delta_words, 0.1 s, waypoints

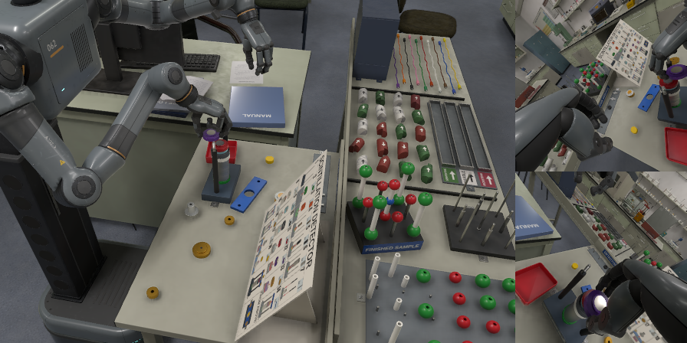R -121 748 1033, 0 100 -1, 98 0 20, 43, tips 17 14 124, 26 74 125, 6 73 125, -13 42 56. L 4 649 1236, 0 100 0, -63 0 77, 24, tips 17 -26 123, 25 -67 124, 6 -67 125, -13 -40 67. Base. Camera 958, 1 66 75, 100 -2 0

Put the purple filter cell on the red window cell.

R right 22 down 15 away 1 ccw 1 close 15t501513499i499493499m500495499r500500501 L left 1 near 1 tipaway 0 open 1t500500500i500499500m500500499r500500499 B500500500
